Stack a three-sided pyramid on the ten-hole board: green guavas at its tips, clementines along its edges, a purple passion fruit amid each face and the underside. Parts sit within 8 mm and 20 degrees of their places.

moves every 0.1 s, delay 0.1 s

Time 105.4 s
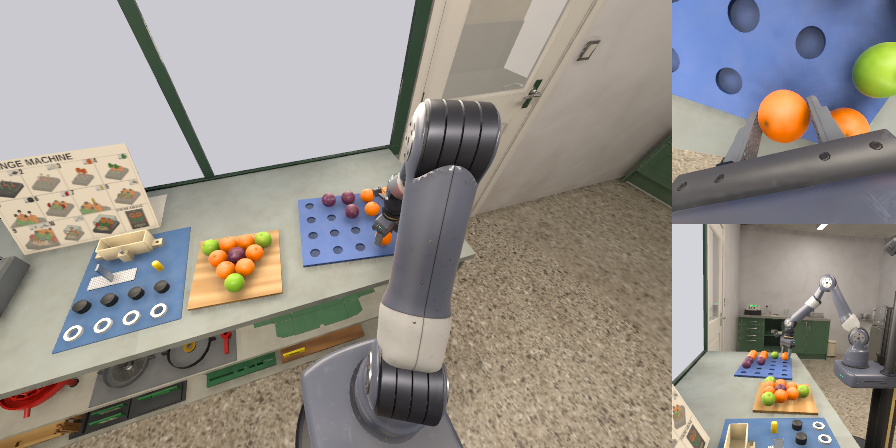C548 R539662381494600506568500573053e535540322

R460468496500501501500
R450479496
R447488496500501501500
R446493496
R446495495500501500500
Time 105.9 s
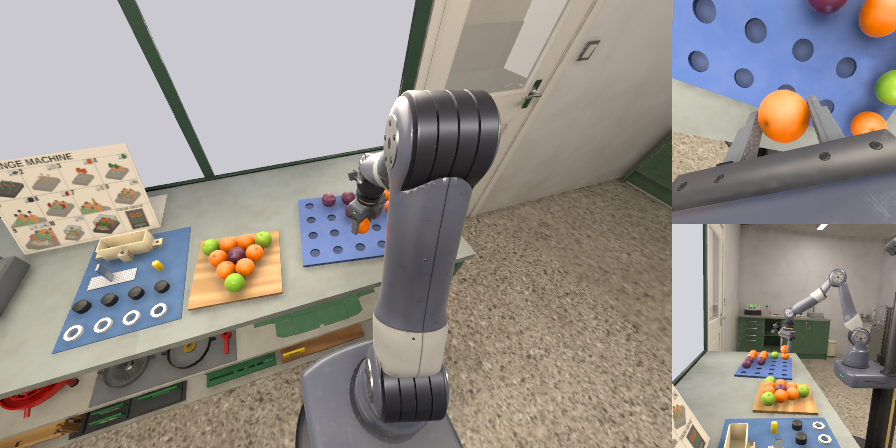C548 R517647380494600506569500572053e525534312

R445496495
R446496496500501501500
R447496496
R446496496499501501500
R446496495
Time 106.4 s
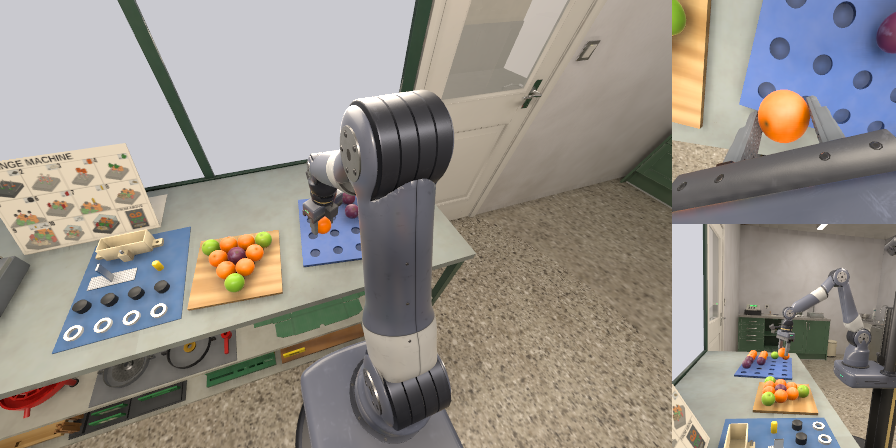C548 R487645378494600507570499571053e514535311

R447496495500501501500
R446495495
R446495496500501501500
R446496496
R447496495500501501500
